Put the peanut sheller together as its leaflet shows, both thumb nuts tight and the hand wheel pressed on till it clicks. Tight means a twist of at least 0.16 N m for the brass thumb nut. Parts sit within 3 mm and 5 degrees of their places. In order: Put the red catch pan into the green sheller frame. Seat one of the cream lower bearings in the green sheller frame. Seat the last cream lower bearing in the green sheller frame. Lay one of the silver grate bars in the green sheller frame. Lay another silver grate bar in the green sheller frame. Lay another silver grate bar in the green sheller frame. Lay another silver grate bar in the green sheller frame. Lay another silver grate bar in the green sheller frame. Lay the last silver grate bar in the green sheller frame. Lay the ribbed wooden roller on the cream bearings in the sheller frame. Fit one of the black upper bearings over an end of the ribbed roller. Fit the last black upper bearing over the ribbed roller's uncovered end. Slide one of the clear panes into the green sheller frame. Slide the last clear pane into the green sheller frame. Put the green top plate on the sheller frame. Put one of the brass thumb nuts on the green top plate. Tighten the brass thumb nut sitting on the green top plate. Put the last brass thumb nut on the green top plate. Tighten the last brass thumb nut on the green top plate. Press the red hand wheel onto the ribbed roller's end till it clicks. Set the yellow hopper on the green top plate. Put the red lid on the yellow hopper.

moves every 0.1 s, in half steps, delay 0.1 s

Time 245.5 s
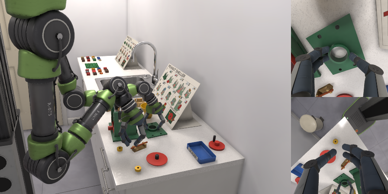C523 R489640459500600500404500529014t500484645i512515647m488515647e427620400 L513669545497600501599503486044t500530644i512469646m488469646e416618519

L510366514500506500500t500470489
L501346517500508500500
L483340516500508500500
L446350504500510500500
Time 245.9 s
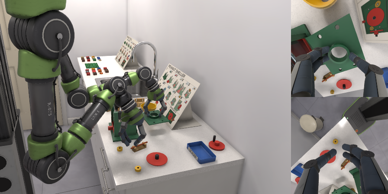C523 R488640459500600500404500529014t500484645i512515647m488515647e427620400 L514646547498600501598502482044t500530644i512469646m488470646e421617521

L412366494502508501500
L379392484501508503500
L362414474499508502500
L349440468499508502500
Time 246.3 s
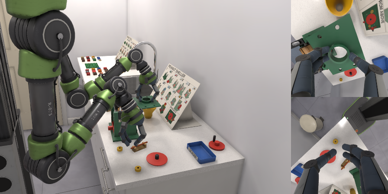C523 R488640459500600500404500529014t500484645i512515647m488515647e427620399 L498627546498600501597502477044t500530644i512469646m488470646e415618520

L351464467499508502500
L373494471
L407518477499506502500
L443522487
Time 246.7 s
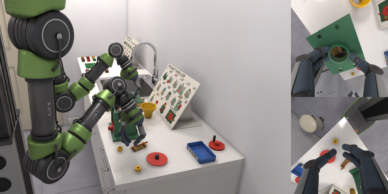C523 R488640459500600500404500529014t500484645i512515647m488515647e427620400 L478624541498600502597502474044t500530644i512469646m488470646e403620516

hold
hold
hold
hold
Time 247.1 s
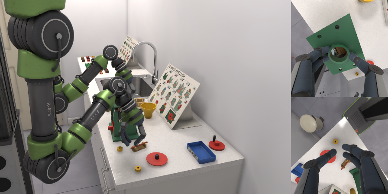C523 R489640459500600500404500529014t500484645i512515647m488515647e427620400 L473626540498600501596503472044t500530644i512469646m488470646e396621512

hold
L497500497
L499504497499502502500
L498508499
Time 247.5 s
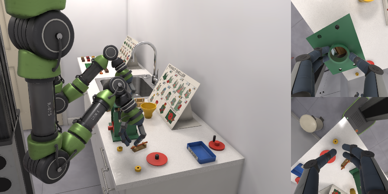C523 R488640459500600500404500529014t500484645i512515647m488515647e427620400 L473627540497600501596503472044t500530644i512469646m488470646e396621512

L500510500
L498510499
L498508499
L498508499
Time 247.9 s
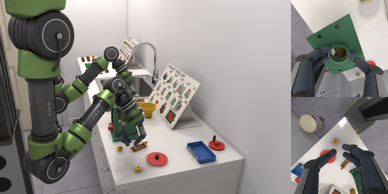C523 R488640459500600500404500529014t500484645i512515647m488515647e427620400 L473629540497600501596503472044t500530644i512469646m488470646e395621512

L498508499
hold
L499502497
hold
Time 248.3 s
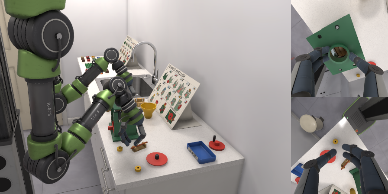C523 R488640459500600500404500529014t500484645i512515647m488515647e427620400 L473630540497600501596503471044t500530644i512469646m488469646e394621511

hold
hold
L498506499
L498514499
L498518499
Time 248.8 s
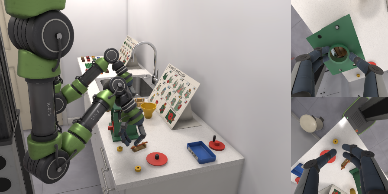C523 R488640459500600500404500529014t500484645i512515647m488515647e427620400 L473631540497600501596503471044t500530644i512469646m488469646e394621511

L498516499
L499510497
hold
hold
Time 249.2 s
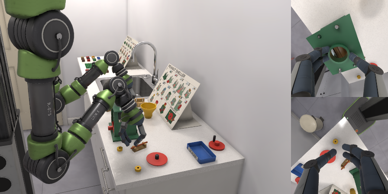C523 R488640459500600500404500529014t500484645i512515647m488515647e427620400 L473634540497600501596503471044t500530644i512469646m488469646e392620510

hold
R493498515500484500500t500496500i500504500m500504500 L498500499500502500500t500477493i500521494m500521494
R486500533499466502500t500489500i500511500m500510500 Lt500492499i500507499m500507499
R471516568499444504500i500510500m500510500 Lt500501500i500499500m500499500
R455538597498430506500 Lt500502500i500498500m500498500
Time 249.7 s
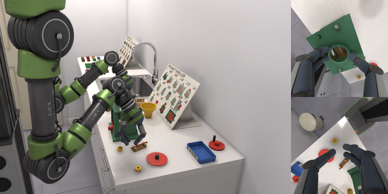C523 R487640462499600500402499518026t500478645i512521647m488521647e428620400 L473634540497600501596503471046t500531645i512468647m488469647e392620510

R446560619498424506500 Lt500503500i500497500m500497500
R442574627498422506500 L498496499t500504500i500496500m500496500
R445584625500424506500 L497476501500498500500t500507500i500494500m500494500
R448586614502428507500 L499454510500496500500t500507501i500496500
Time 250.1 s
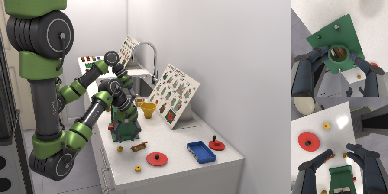C523 R479649481497600496403496476035t500473645i512525647m488525647e431621405 L473633540497600501595504471053t500535645i512464647m488465647e393621510

R458578590504436508500 L502438540501488498500t500504501
R468566561505448506500 L506432577501482498500
R481542534503466503500 L508432609501478498500
R491522514 L510434629501476498500
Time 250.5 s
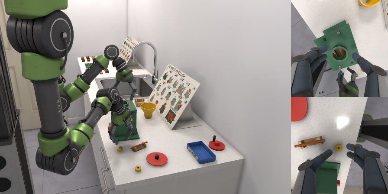C523 R473662495495600495417493444035t500473645i512525647m488526647e433621408 L474624548498600501597503477062t500540646i512461647m488461647e403620517

L510438637500478500500
R498502499502498501500 L511440641502478501500
L510444643502480501500
L510444643503480499500
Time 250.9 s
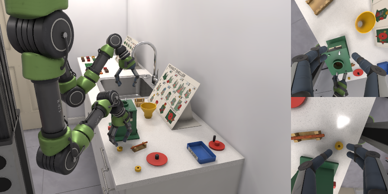C523 R472664497495600495420493440035t500473645i512525647m488526647e433621408 L476614571498600500599502490062t500540646i512461647m488461647e416616532

L512446644503480499500
L512446644501480498500
L512448644501480498500
L512450644503480499500
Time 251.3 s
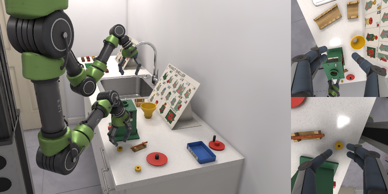C523 R472664497494600496420493440035t500473645i512525647m488526647e433621408 L479606595498600500600502501062t500540646i512461647m488461647e424608549

L512452644503480499500
L512454644503480499500
L511458641503478499500
L511462635503478497500
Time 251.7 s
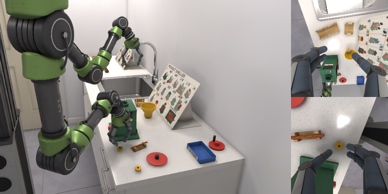C523 R472664497494600496420493440035t500473645i512525647m488526647e433621408 L481598620499600499599501513062t500540646i512461647m488461647e429597565

L509476612503476497500
L507488586503478499500
L504498549
L502498521503492499500
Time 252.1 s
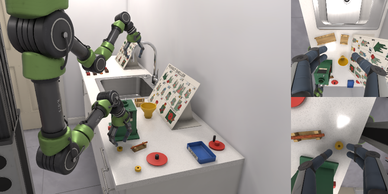C523 R472664497494600496420493440035t500473645i512525647m488526647e433621408 L483595638500600499597501525062t500540646i512461647m488461647e431589574

hold
hold
hold
hold
